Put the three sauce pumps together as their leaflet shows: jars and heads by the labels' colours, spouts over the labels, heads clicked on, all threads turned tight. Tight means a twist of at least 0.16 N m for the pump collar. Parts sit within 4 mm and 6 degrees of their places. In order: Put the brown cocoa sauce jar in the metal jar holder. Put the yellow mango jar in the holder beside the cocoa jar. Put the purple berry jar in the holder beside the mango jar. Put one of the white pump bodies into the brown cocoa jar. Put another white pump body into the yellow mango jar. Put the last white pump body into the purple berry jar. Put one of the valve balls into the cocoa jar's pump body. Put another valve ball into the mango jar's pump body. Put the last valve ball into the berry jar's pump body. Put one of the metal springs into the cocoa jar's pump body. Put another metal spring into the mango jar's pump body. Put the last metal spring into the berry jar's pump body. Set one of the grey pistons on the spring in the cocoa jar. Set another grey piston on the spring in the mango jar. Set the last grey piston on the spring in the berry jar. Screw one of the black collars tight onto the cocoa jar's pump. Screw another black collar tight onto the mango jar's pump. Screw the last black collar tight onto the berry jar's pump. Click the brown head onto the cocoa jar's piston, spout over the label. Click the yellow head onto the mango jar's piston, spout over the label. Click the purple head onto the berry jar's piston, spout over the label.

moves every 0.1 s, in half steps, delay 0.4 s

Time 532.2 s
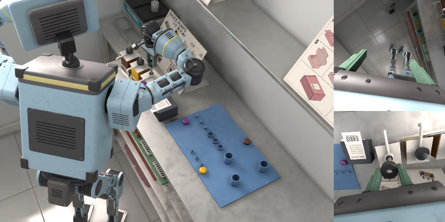C549 R484836624500600500439500579040e532796566 L359793621500600500598500478110e291774612

R497538501
R498530499
R500522500
R500522500
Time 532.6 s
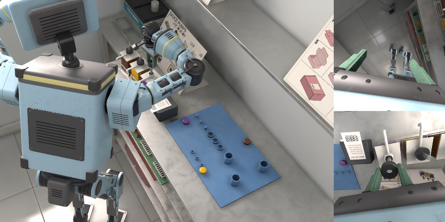C549 R484838624500600500439500579040e532797566 L358793621500600500598500478110e291774612

R499524497
R499526497
R499526497
R499522497
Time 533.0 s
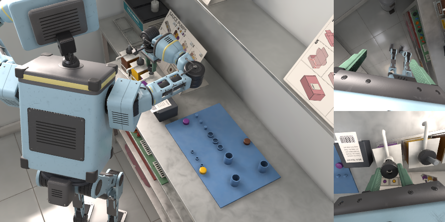C549 R483845624500600500439500579040e533800566 L358793621500600500598500478110e291774612

R500516500
R500512500
R500508500
hold
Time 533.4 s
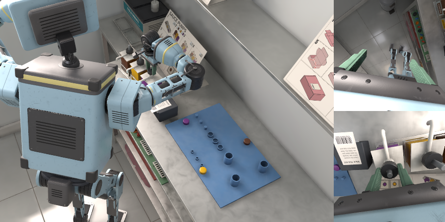C549 R483851624500600500439500579040e533803566 L358793621500600500598500478110e291774612

hold
R500506500499544502500
R500506500499586502500e500500500
R500506500500602500500
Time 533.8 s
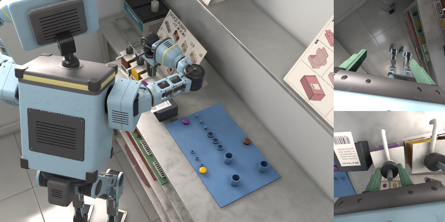C549 R483852624500600501439500579040e533804565 L358793621500600500598500478110e291774612

R500506500500604500500
R501506498500604500500
R501504498500606500500
R499504497500606500500e501498498
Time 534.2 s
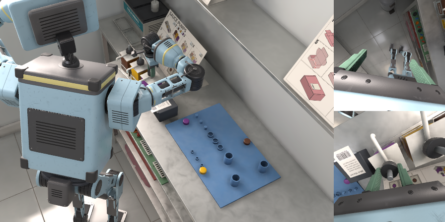C549 R483852624500600500476500597040e533804566 L358793621500600500598500478110e291774612

R498504499500604500500
R500504500500604500500
R500504500500604500500
R499504497500604500500
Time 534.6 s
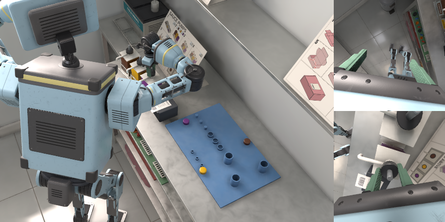C549 R483853624500600500552500586040e533805565 L358793621500600500598500478110e291774612

R498504499500604500500e501502498
R498504499500604500500
R498502499499604502500
R498502499499604502500e500500500
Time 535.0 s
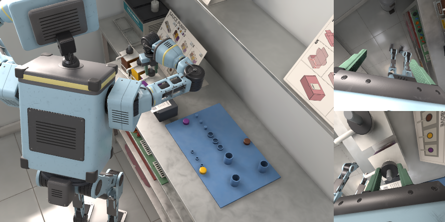C549 R483853624500600500597500525040e533805565 L358793621500600500598500478110e291774612

R498502499500606500500
R498502499500604500500
R498502499499604502500
R498502499499604502500
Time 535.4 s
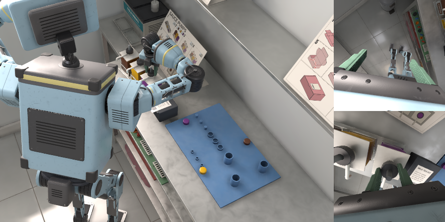C549 R483853624500600500586500449040e533805565 L359793621500600500598500478110e291774612

R498500499500604500500e499498502
R497500501500602500500
R499500502499596502500
R500500500499560502500
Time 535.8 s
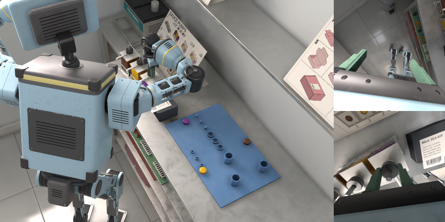C549 R483853624500600500524501403040e533806565 L358793621500600500598500478110e291774612

hold
R498500499500504500500
hold
hold
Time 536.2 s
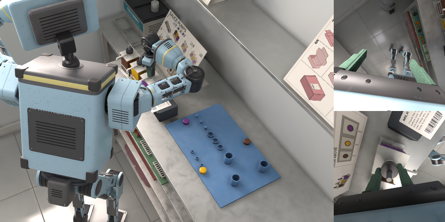C549 R483853624500600500454500411040e533806565 L358793621500600500598500478110e291774612

R500500500499498502510
hold
R500500500500500500500
hold
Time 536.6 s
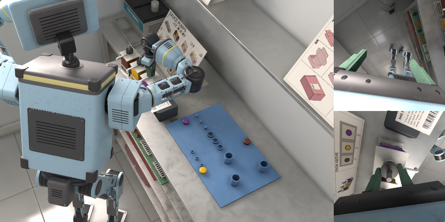C549 R483853624500600500450500413040e533806565 L358793621500600500598500478110e291774612

R500500500500494500500
R500500500500458500500
R500500500500418500500
R500500500500402500500e503490499
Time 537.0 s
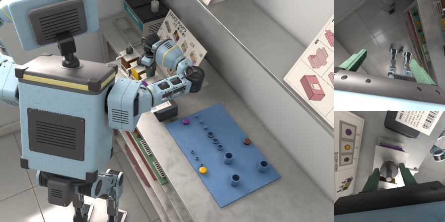C549 R483853624500600500451500413050e533807565 L358793621500600500598500478110e291774612

R500500500500398500500
R500498500500398500500
R500500500500398500500
R500502500500398500500
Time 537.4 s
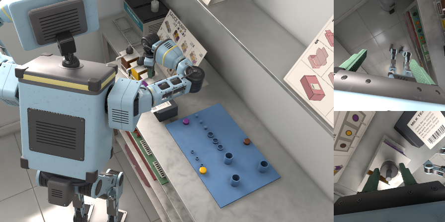C549 R483853624499600500490500401050e533807565 L358793621500600500598500478110e291774612

R500500500500398500500
R500500500500398500500
R500500500500398500500e501492498
R500500500500398500500
